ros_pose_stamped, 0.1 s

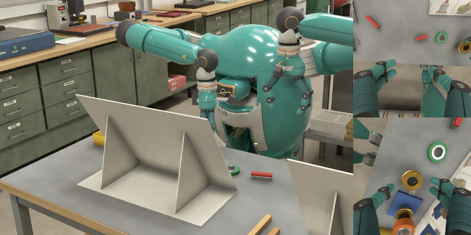R 392 41 80, 8 5 -100, 86 50 10, 74, tips 0 -46 146, 12 45 147, -12 45 147. L 363 278 207, 0 0 -100, -1 -100 0, 68, tips 0 43 146, 12 -42 146, -12 -42 146. Base. Camera 1498 726 637, -76 -55 -35, -57 82 -5
right_pose: {position: {x: 0.3915, y: 0.0406, z: 0.0803}, orientation: {x: 0.500, y: 0.865, z: 0.043, w: 0.024}}
right_gripper: {position: 0.0737}
right_thumb: {thumb_x: 0.0000, thumb_y: -0.0459, thumb_z: 0.1457}
right_index: {index_x: 0.0115, index_y: 0.0450, index_z: 0.1465}
right_middle: {middle_x: -0.0115, middle_y: 0.0447, middle_z: 0.1469}
left_pose: {position: {x: 0.3625, y: 0.2779, z: 0.2067}, orientation: {x: -1.000, y: 0.004, z: -0.001, w: 0.002}}
left_gripper: {position: 0.0679}
left_thumb: {thumb_x: 0.0000, thumb_y: 0.0434, thumb_z: 0.1457}
left_index: {index_x: 0.0115, index_y: -0.0415, index_z: 0.1464}
left_middle: {middle_x: -0.0115, middle_y: -0.0416, middle_z: 0.1464}
base: {forward: 0.0000, left: 0.0000, turn_left: 0.000}

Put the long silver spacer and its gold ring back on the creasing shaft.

right_pose: {position: {x: 0.3916, y: 0.0401, z: 0.0767}, orientation: {x: 0.499, y: 0.865, z: 0.044, w: 0.024}}
right_gripper: {position: 0.0739}
right_thumb: {thumb_x: 0.0000, thumb_y: -0.0457, thumb_z: 0.1459}
right_index: {index_x: 0.0115, index_y: 0.0451, index_z: 0.1468}
right_middle: {middle_x: -0.0115, middle_y: 0.0446, middle_z: 0.1471}
left_pose: {position: {x: 0.3626, y: 0.2776, z: 0.2066}, orientation: {x: -1.000, y: 0.004, z: -0.001, w: 0.002}}
left_gripper: {position: 0.0680}
left_thumb: {thumb_x: 0.0000, thumb_y: 0.0434, thumb_z: 0.1458}
left_index: {index_x: 0.0115, index_y: -0.0426, index_z: 0.1464}
left_middle: {middle_x: -0.0115, middle_y: -0.0425, middle_z: 0.1465}
